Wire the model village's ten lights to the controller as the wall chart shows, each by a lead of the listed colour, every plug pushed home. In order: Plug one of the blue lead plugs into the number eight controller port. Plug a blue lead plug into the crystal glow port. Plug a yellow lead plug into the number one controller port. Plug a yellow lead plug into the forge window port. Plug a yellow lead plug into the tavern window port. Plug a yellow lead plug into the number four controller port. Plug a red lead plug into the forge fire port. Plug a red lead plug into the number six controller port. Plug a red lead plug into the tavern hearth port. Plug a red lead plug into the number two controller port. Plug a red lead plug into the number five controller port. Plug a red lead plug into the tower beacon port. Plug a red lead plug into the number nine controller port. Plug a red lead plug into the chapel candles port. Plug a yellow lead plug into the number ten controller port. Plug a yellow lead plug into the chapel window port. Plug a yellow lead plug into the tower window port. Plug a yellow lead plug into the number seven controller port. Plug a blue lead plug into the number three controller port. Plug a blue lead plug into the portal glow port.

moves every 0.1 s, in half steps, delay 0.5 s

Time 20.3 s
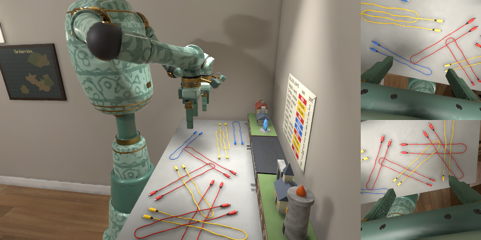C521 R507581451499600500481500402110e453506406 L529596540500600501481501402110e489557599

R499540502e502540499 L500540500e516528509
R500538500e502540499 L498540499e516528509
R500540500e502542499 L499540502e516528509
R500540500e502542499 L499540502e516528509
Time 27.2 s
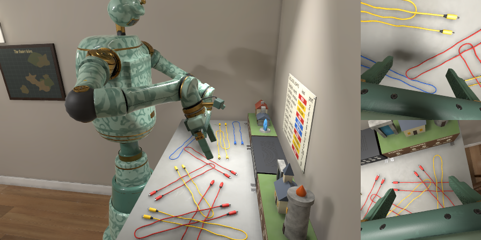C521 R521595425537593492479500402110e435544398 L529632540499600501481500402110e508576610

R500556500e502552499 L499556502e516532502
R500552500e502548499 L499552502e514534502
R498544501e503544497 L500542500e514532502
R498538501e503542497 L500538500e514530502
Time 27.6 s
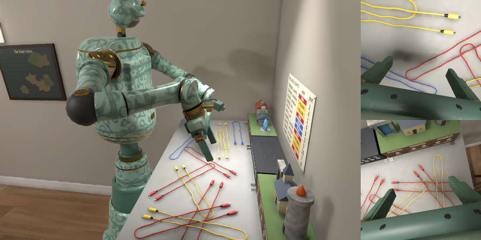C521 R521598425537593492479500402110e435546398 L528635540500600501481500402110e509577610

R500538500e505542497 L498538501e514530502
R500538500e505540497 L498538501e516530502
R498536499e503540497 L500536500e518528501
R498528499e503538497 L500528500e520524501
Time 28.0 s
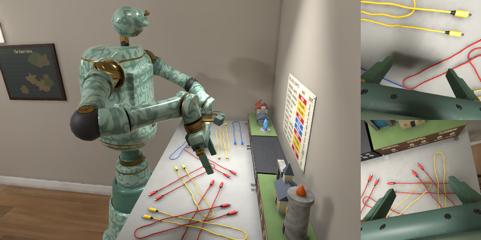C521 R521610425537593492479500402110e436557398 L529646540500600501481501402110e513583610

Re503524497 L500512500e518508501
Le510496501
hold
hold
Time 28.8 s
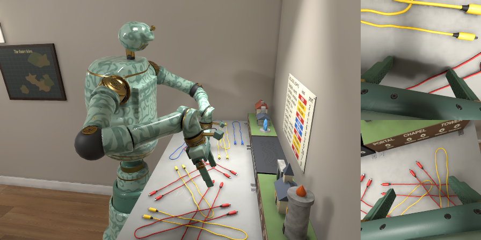C521 R521620425537593492479500402110e436571397 L529657540500600500481500402110e519592611

L555474527492562483460
L575494531488572482460
L576502533488574482485
L578504534486574484500
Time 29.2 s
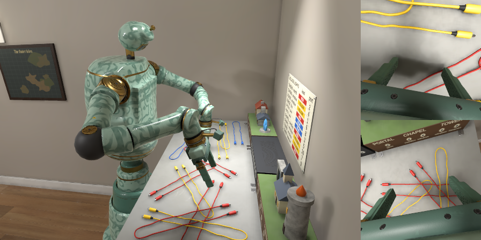C521 R521621425537593492479500402110e436571397 L528653541501600500478501402074e520591612

L578504532483574485500
L578504532480574488500
L578504534480576490500
L578502534479574492500
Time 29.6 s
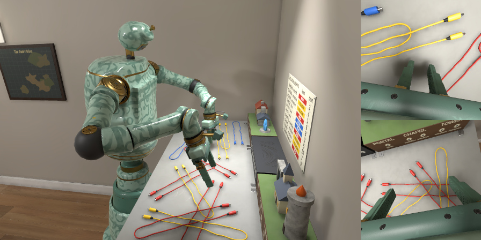C521 R521621425537593492479500402110e436571397 L540648547510599492438500422022e518588620

L573504530478568496500
L558504524484554498500
L541502515488540499500
L521500508494522498500
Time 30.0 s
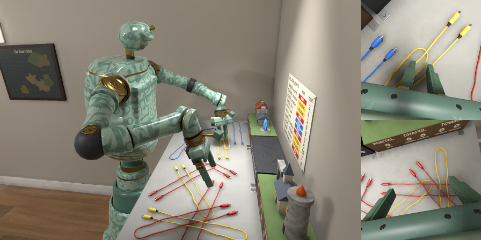C521 R521621425537593492479500402110e436571397 L557649554509596474406499467023e514588629

L506498502498506499500
hold
hold
L497526495500498500500
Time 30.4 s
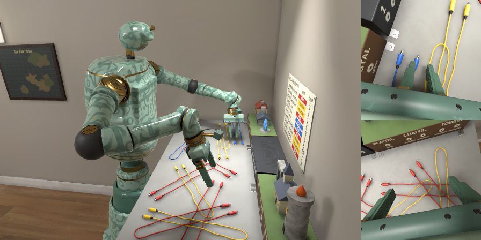C521 R521621425537593492479500402110e436571397 L571650560495591460401500512023e515589626

L498550493500496500500
L498548493
L499532498501498498500
L498518499
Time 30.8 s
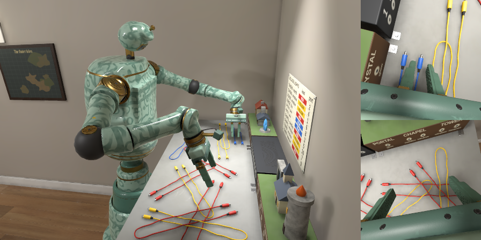C521 R521621425537593492479500402110e436571397 L573649560492590458402500518023e517589623

hold
hold
L500506500500500500477
hold
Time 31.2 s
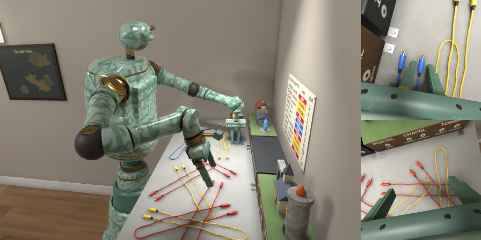C521 R521621425537593492479500402110e436571397 L572658559493590458401500516023e516593620

hold
hold
hold
hold
L501472498
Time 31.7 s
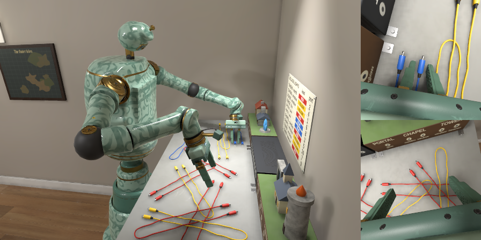C521 R521621425537593492479500402110e436571397 L572659559494590458401500516023e516594620

L500440494500494500500
L494428467500470500500
L486438438500446500500
L481458418500432500500
L481478412499428502500
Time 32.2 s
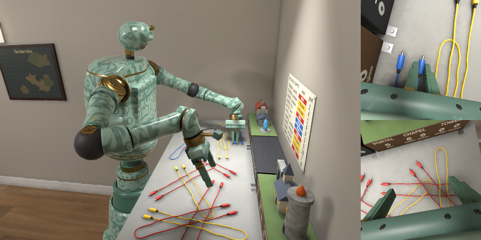C521 R521621425537593492479500402110e436571397 L572658559493590458401500516011e516594620

L481486410498424501500
L483486412498424499500
L483486412500424500500
L483486412500422500500
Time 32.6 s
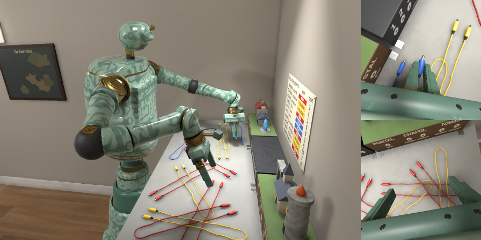C521 R521621425537593492479500402110e436571397 L571645550506591458401501488011e516589624

L482488414500424500500
L484488421500430500500
L486488436500444500500
L489492456500460500500
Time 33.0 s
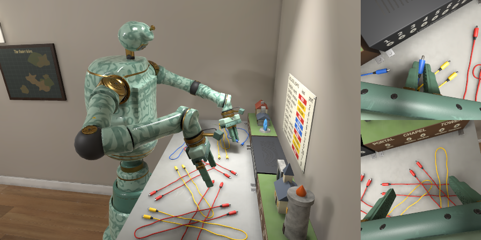C521 R521621425537593492479500402110e436571397 L567642531527591467422500437011e519589616

L494496476498476499500
L498498493
hold
hold
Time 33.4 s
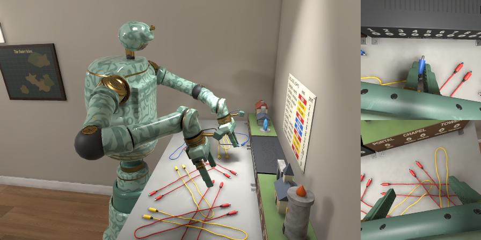C521 R521621425537593492479500402110e436571397 L563639513540591486465501406011e523591594

hold
hold
B501494500
B501482500
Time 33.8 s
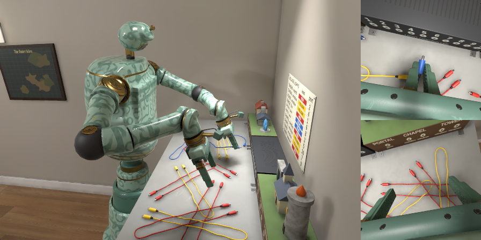C521 R521621425537593492479500402110e436571397 L562639509542590491479500402011e523590584

B501470500
B501463500
B502461500
B502464500
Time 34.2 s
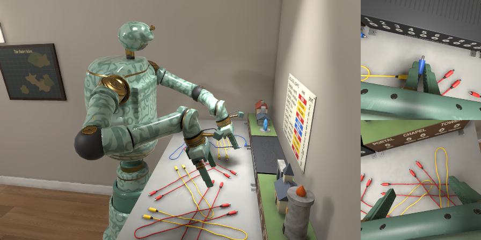C521 R521621425537593492479500402110e436571397 L562639509542590491479500402011e523590584

B501473500
B500485500
hold
hold
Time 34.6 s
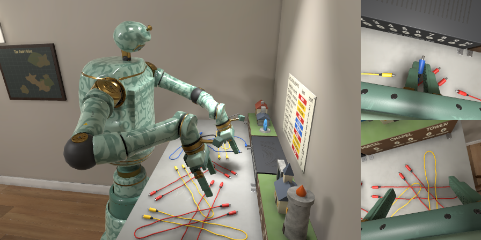C521 R519621411537593492479500402110e434571386 L560639495542590491479500402011e521590573

hold
hold
hold
hold
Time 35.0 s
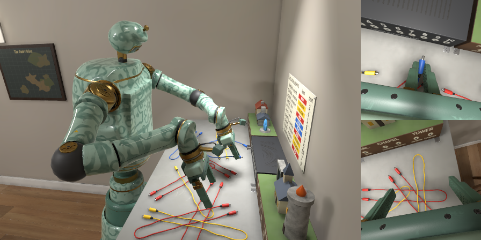C521 R517621401537593493479501402110e432571374 L559639486542590491479500402011e519590562

hold
hold
hold
L516528496
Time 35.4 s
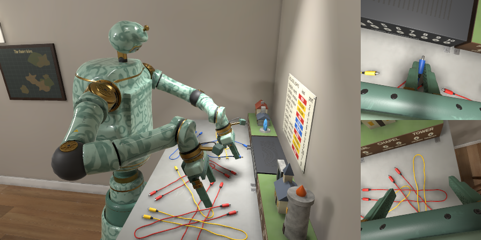C521 R517621402537593492479500402110e432571374 L559639486542590491479500402011e519590562

L533556492
L538560490
L534548491
L520526495
hold
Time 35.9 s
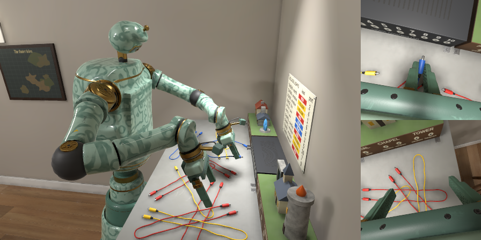C521 R517621402537593492479500402110e432571374 L559639486542590491479500402011e519590562

L498500499500500500500
L498500499
hold
hold
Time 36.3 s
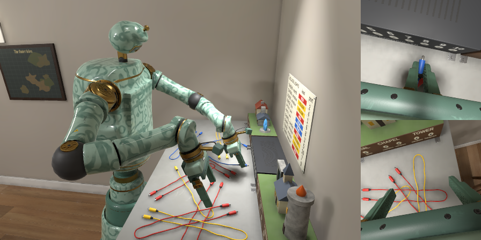C521 R518621402537593492479500402110e432571374 L566650484541591491479500402011e517593556

L504500499
L511500499
L517500498
L517498498
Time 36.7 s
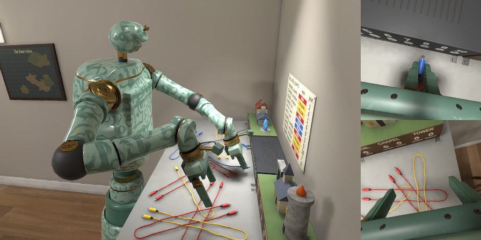C521 R517621402537593492479500402110e432571374 L567651484541591491479500402011e516594555

L515498498
L511498497
L509498498
L509498498
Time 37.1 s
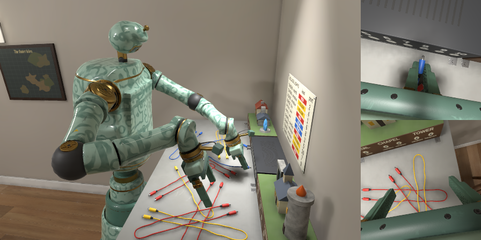C521 R517621402537593492479500402110e432571374 L569652484541591491479500402011e516593555

L514500495
L516500494
L520500495
L522500494
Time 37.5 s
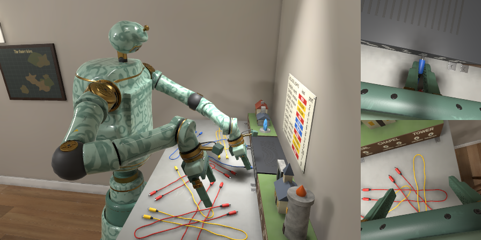C521 R517621402537593492479500402110e432571374 L572652483541591491479500402011e516592552

L518500495
L516500496
L509500498
L501500498
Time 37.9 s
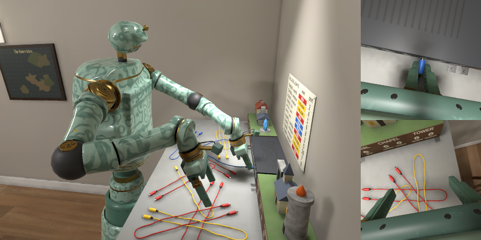C521 R517621402537593492479500402110e432571374 L573651483540591492479500402011e516592550

L498498499
hold
hold
L499498498498500499510
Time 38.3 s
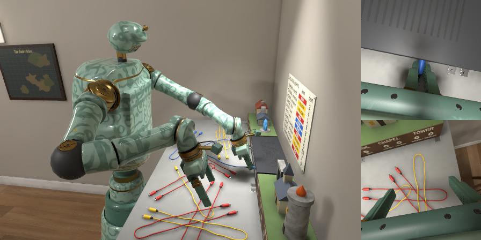C521 R517620402537593492479500402110e432571374 L574651483540591492480500402011e516591549

hold
hold
hold
L497496503
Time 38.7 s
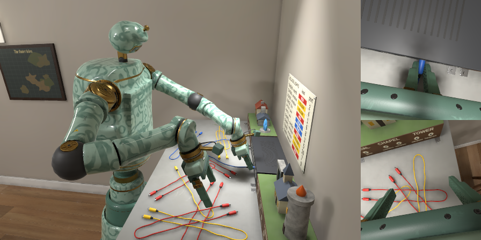C521 R517621402537593492479500402110e432571374 L574652483541591492479500402011e516592550

L492470508500502500500
L486446519500506500500e518482540
L495452555500518500500
L508474591500532500500
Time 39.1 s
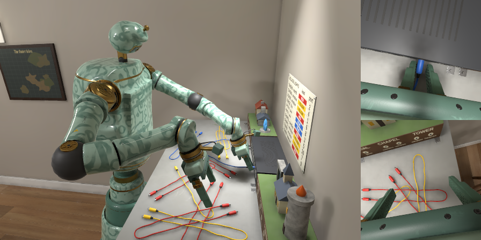C521 R517621402537593492479500402110e432571374 L574651483541591491479500402021e516592550

L518492615500540500500
L522500618500542500500
L522504618502542501500
L522504616502540501500
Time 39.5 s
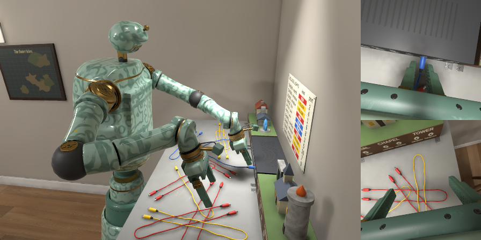C521 R517621402537593492479500402110e432571374 L572644485541591489476499403021e518590555

L523504614500540500500
L522504616500542500500
L521504612500540500500
L520504603500538500500
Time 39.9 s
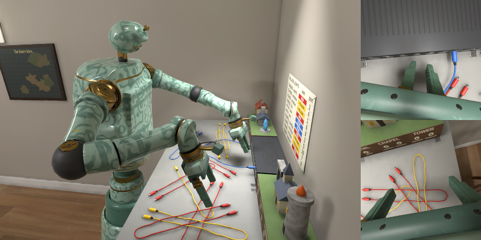C521 R518621402537593492479500402110e432571374 L576643509537590478449500414021e519590580

L515504583500530500500
L511502559500522500500
L506500531
L503500511
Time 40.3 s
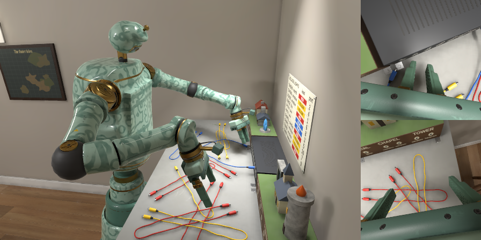C521 R517621402537593492479500402110e432571374 L581644534528591468425500434021e514588600

L499500502
hold
L500504500
L501526498
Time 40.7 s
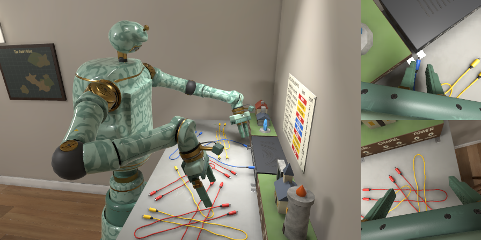C521 R517621402537593492479500402110e432571374 L584644550521590463414500450021e510586607

L501550496
L500558494500498500500
L501550496
L498538499
L500524500
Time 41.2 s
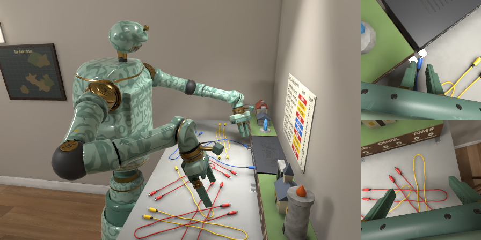C521 R517621402537593492479500402110e432571374 L584645550521590463413500450021e510586607

L500512500
L500508500500500500479
hold
hold
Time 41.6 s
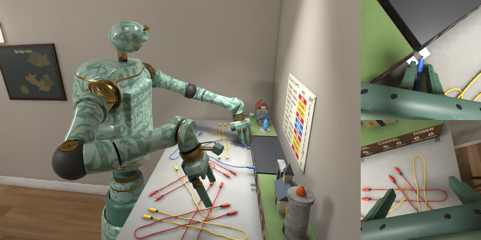C521 R518621402537593492479500402110e432571374 L584656549521591463414499449021e510591603

hold
hold
hold
L500472500502498501500
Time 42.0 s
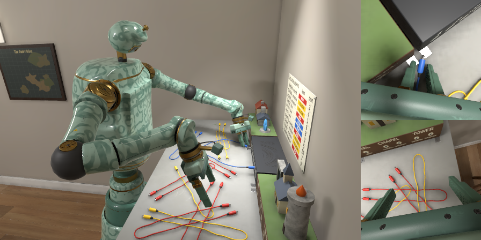C521 R517621402537593492479500402110e432571374 L584658550522590463414500449018e510592602

L498438506502490501500
L491428525500466500500
L482442543500440500500e479462563
L479462554500426500500
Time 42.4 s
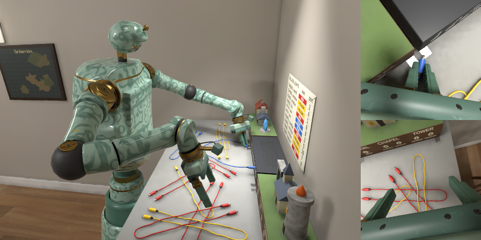C521 R517621402537593492479500402110e432571374 L584658549522590463414500449011e510592602

L481480553498422501500
L493502548498428501500
L508520538500440500500
L522532518502464501500
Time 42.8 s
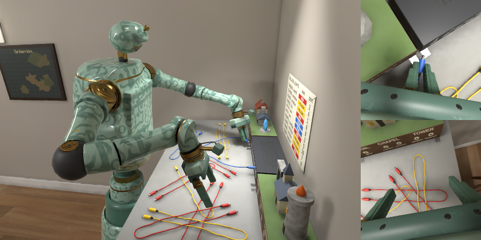C521 R518621402537593492479500402110e432571374 L584649552526591467421500439011e509588608

L527536501
L518524497
hold
hold
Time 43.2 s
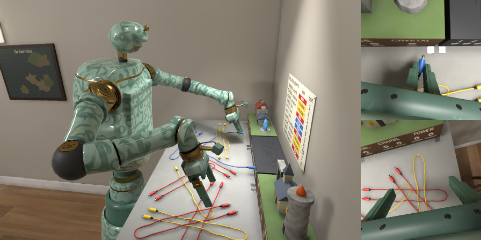C521 R517621402537593492479500402110e432571374 L581644563539591484464500407011e504584618

hold
L507498496498496499500
L514498495500494500500
L516498496
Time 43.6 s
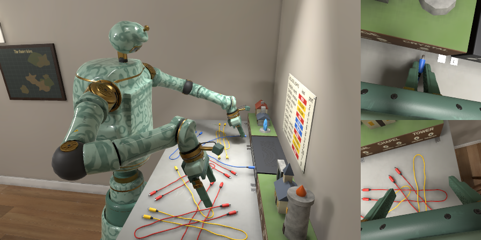C521 R518621402537593492479500402110e432571374 L585651565541591492479500402011e506587613

L511500497
L509498498
L509498498
hold
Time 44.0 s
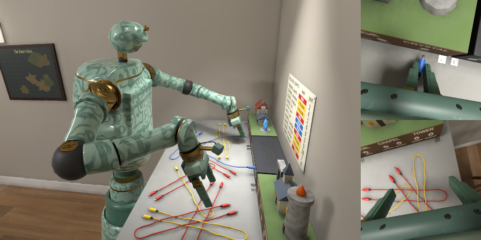C521 R517621402537593492479500402110e432571374 L586651565541591492480500402011e506587613

L504498499499500498500
hold
hold
L509498496
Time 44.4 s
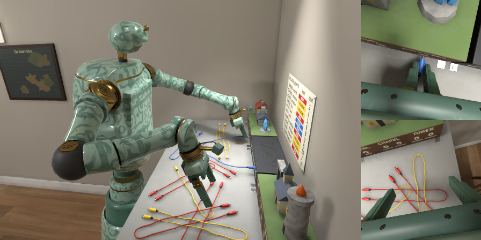C521 R517621402537593492479500402110e432571374 L588651564541591493482501402011e508587610

L516498496
L520498495
L522498494
L520498495
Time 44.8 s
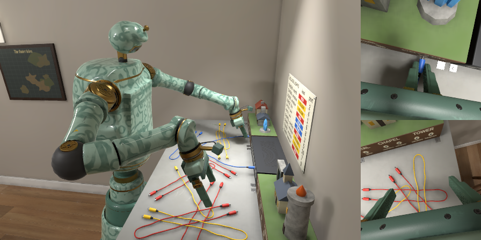C521 R517621402537593492479500402110e432571374 L589651564541591492482500402011e508587610

hold
L507498498
L500498500
L498498499
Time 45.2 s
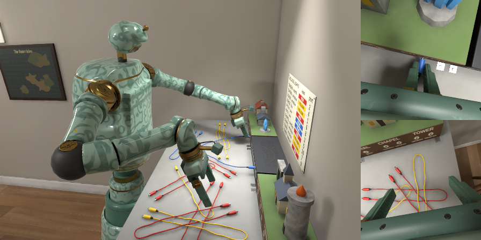C521 R517621402537593492479500402110e432571374 L590651564541591493482500402011e509588608

hold
hold
hold
L499496498500500500510
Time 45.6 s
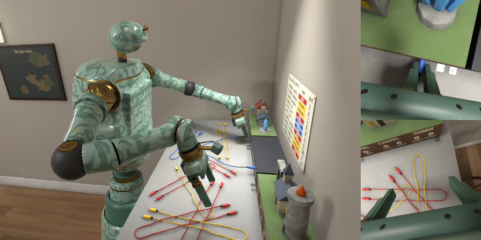C521 R517621402537593492479500402110e432571374 L590651564540591493482500402011e509588608

hold
hold
hold
L498496501
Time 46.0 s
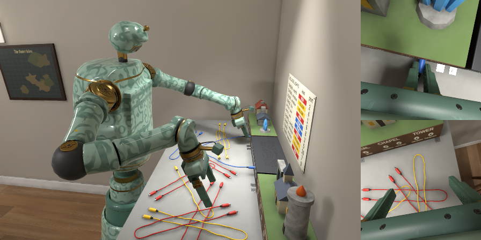C521 R517621402537593492479500402110e432571374 L590651564541591493482500402011e509588608

L487472501500502500500
L476448496500510500500
L458456470500534500500
L445478443500558500500
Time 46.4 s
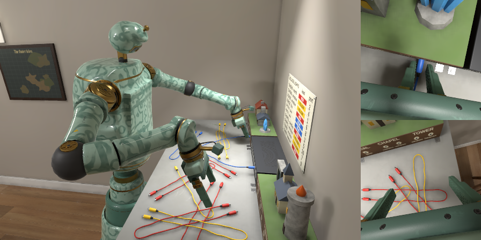C521 R517621402537593492479500402110e432571374 L590650563541591493482500402021e509588608

L438498429500572500500
L440508430499574502500
L441510428499574502500
L441510426498574501500
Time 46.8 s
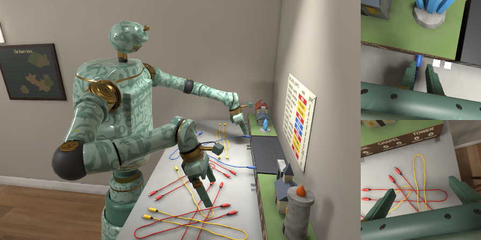C521 R517621402537593492479500402110e432571374 L587644562541591490476500403021e508585612

L441512426498574499500
L441512428500574500500
L444510431500570500500e520508464
L447510436499566502500
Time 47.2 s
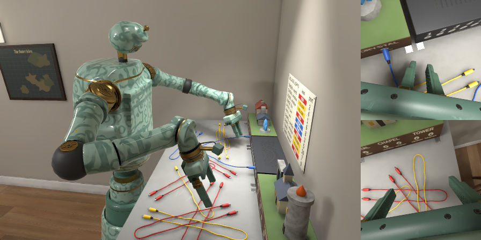C521 R517621402537593492479500402110e432571374 L574643548531591471431501428021e506585614

L458506449499552502500
L469504462500538500500
L484502481500520500500
L495500495500506500500
